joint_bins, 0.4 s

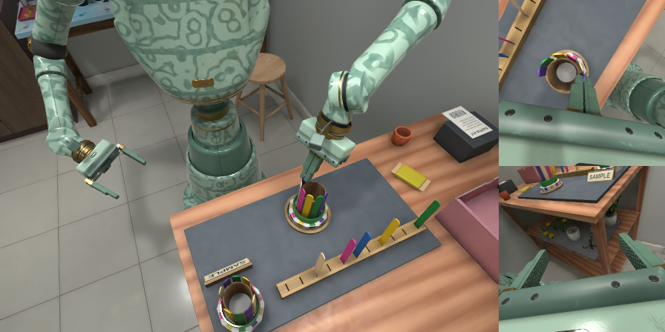R joints -22 41 -7 98 -70 50 -115, 324 -241 847, 50 80 -33, 83 -55 -6, 110. L joints 92 57 -113 110 -114 53 -14, 455 225 956, 21 -31 -93, -82 -57 1, 0. Torso joints 402. Base. Camera 803 70 1495, -59 4 -81, 12 99 -4

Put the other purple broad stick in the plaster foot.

128 128 128 128 128 128 128 255 125 127 128 126 127 125 129 1 128 128 128 128
